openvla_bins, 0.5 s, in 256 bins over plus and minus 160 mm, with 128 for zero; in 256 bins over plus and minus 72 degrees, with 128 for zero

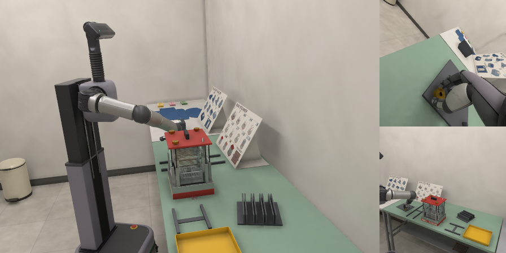R -86 155 1902, 6 95 30, -5 -29 95, 20, tips 13 23 104, 18 56 105, 3 57 106, -10 52 102. Base. Camera 1503, -6 -95 -29

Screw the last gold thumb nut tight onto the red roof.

128 72 100 128 132 129 14 128 129 128 127 126 127 128 126 127 128 126 128 128 128 128
